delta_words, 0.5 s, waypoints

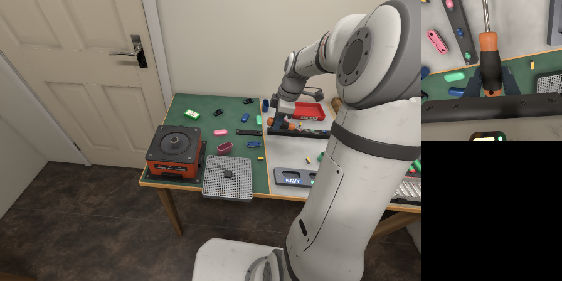R 242 479 517, -4 100 1, -22 0 -98, 33. Base. Head 8 48. Camera 579, 0 74 67, 100 0 0

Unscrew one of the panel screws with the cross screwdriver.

R left 135 up 44 away 55 tipaway 7 cw 32 tipleft 13 close 2 B500500500
